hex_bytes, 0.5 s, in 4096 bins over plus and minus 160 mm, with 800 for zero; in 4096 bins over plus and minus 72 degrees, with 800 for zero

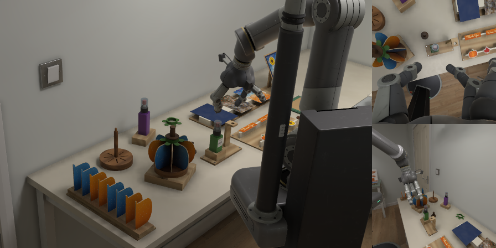R 187 798 1686, -13 95 29, 84 -5 54, 60, tips 0 -42 176, 30 124 157, 0 41 178, -30 124 157. Base. Camera 1050, 2 46 89, 100 -5 0

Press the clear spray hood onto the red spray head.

done
